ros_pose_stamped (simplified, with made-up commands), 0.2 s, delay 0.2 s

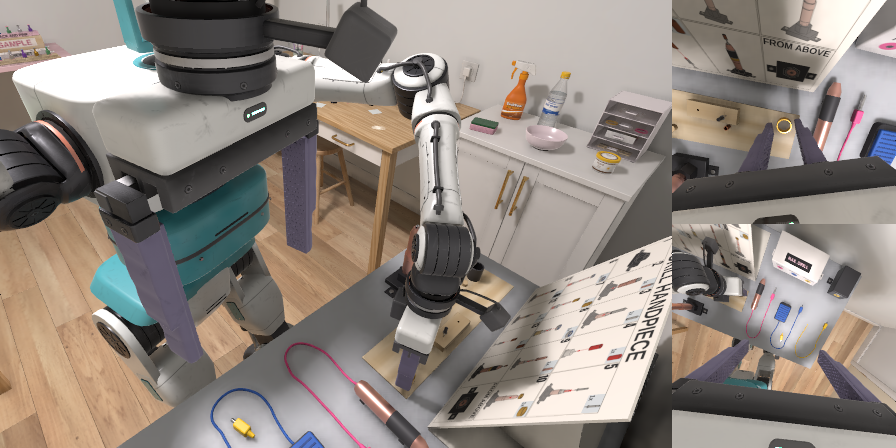R 388 -208 356, 0 0 -100, 0 -100 0, 128. L 498 2 32, 0 0 -100, 9 -100 0, 40. Base. Camera 556 -362 588, -39 69 -61, 85 52 4
right_pose: {position: {x: 0.3879, y: -0.2080, z: 0.3557}, orientation: {x: -1.000, y: 0.000, z: 0.000, w: 0.000}}
right_gripper: {position: 0.1280}
left_pose: {position: {x: 0.4981, y: 0.0019, z: 0.0318}, orientation: {x: 0.999, y: 0.043, z: -0.001, w: 0.002}}
left_gripper: {position: 0.0396}
base: {forward: 0.0000, left: 0.0000, turn_left: 0.000}

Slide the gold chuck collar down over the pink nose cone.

left_pose: {position: {x: 0.4987, y: 0.0024, z: 0.0178}, orientation: {x: 0.999, y: 0.043, z: 0.000, w: 0.002}}
